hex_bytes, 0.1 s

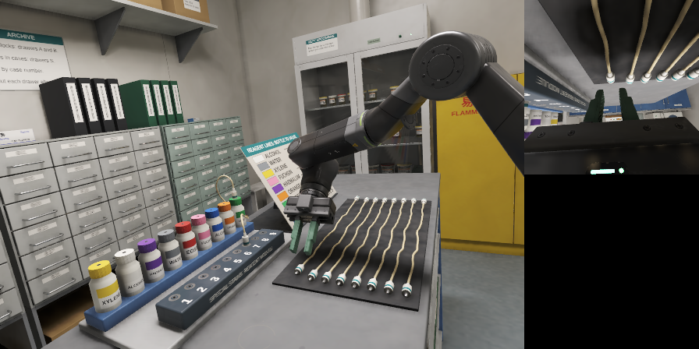R 48 300 649, -37 67 -64, 87 0 -50, 23. Base. Camera 356, -2 19 98, 99 13 0

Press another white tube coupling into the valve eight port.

82B803854800800800C9D800800800
